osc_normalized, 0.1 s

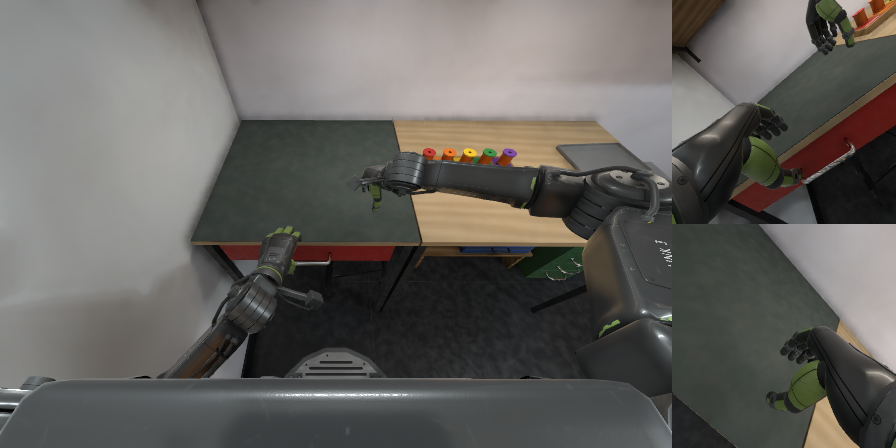R 550 -99 909, 3 1 -100, 97 24 3, 59, tips 15 10 124, 21 84 125, 4 84 125, -13 85 122, -28 87 109. L 385 107 881, 42 -5 -91, -90 10 -42, 60, tips 15 -9 124, 21 -84 126, 4 -84 125, -13 -85 122, -27 -86 109. Base. Head 0 54. Camera 95 0 1416, 58 0 -81, 0 -100 0

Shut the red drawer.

[0.009, 0.000, -0.006, 0.000, 0.000, 0.000, -0.24, 0.000, 0.000, 0.000, 0.000, 0.000, 0.000, 0.000, 0.000, 0.000, 0.000, 0.000, 0.000, 0.000, 0.000, 0.000, 0.007, -0.002, -0.003, 0.000, 0.000, 0.000, -0.26, 0.000, 0.000, 0.000, 0.000, 0.000, 0.000, 0.000, 0.000, 0.000, 0.000, 0.000, 0.000, 0.000, 0.000, 0.000, -0.026, 0.000, 0.000, 0.000, 0.000]
